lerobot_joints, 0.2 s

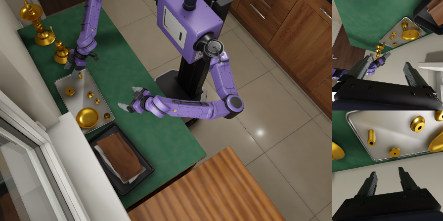R joints 111 27 58 85 56 60 -125, 690 -136 133, 64 -3 -77, 4 100 0, 60. L joints 78 73 115 105 -35 -72 -23, 534 215 259, 29 -76 -58, 93 36 0, 93. Torso joints 694. Base. Camera 752 721 1335, -28 -30 -91, -83 56 7
{"right_j1.pos": 111.1, "right_j2.pos": 26.9, "right_j3.pos": 58.2, "right_j4.pos": 85.1, "right_j5.pos": 55.8, "right_j6.pos": 60.2, "right_j7.pos": -124.7, "right_grip.pos": 64, "left_j1.pos": 78.2, "left_j2.pos": 73.1, "left_j3.pos": 115.0, "left_j4.pos": 105.0, "left_j5.pos": -35.1, "left_j6.pos": -71.8, "left_j7.pos": -22.7, "left_grip.pos": 99, "t1.pos": 693.7, "forward.pos": 0.0, "left.pos": 0.0, "turn_left.pos": 0.0}

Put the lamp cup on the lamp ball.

{"right_j1.pos": 104.4, "right_j2.pos": 20.4, "right_j3.pos": 59.7, "right_j4.pos": 74.2, "right_j5.pos": 57.6, "right_j6.pos": 54.9, "right_j7.pos": -127.4, "right_grip.pos": 64, "left_j1.pos": 78.2, "left_j2.pos": 73.1, "left_j3.pos": 115.0, "left_j4.pos": 105.1, "left_j5.pos": -35.0, "left_j6.pos": -71.8, "left_j7.pos": -22.8, "left_grip.pos": 99, "t1.pos": 693.7, "forward.pos": 0.1, "left.pos": 0.0, "turn_left.pos": 0.0}
